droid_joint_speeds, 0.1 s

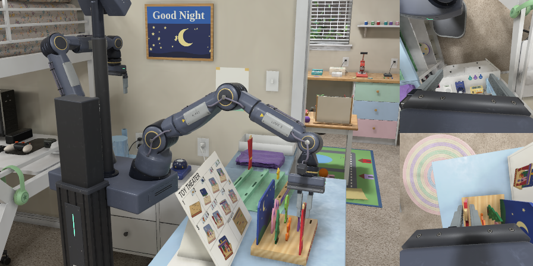R joints 84 39 -11 54 -11 65 -96, -1 -791 167, -29 -5 -95, -17 99 0, 15. L joints -3 -3 5 97 -20 89 8, 351 273 411, 0 0 -100, 0 100 0, 110. Torso joints 571. Base. Camera -1258 -1175 789, 82 50 -27, 52 -86 0

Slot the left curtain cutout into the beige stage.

[0.00, 0.00, 0.00, 0.00, 0.00, 0.00, 0.00, 0.82, 0.00, 0.00, 0.00, 0.00, 0.00, 0.00, 0.00, 0.00, 0.000, 0.000, 0.000, 0.00]
